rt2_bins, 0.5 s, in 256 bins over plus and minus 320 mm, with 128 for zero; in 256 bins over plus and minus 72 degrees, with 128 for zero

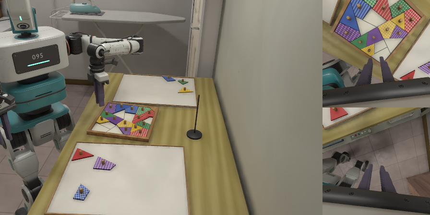R 329 -255 145, 0 0 -100, 25 -97 0, 24. L 330 185 145, 0 0 -100, 99 -16 0, 24. Base. Camera 1365 -478 832, -59 63 -51, 71 70 4

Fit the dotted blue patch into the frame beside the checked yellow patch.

0 136 131 128 128 127 128 208 124 145 128 129 128 130 208 128 128 128
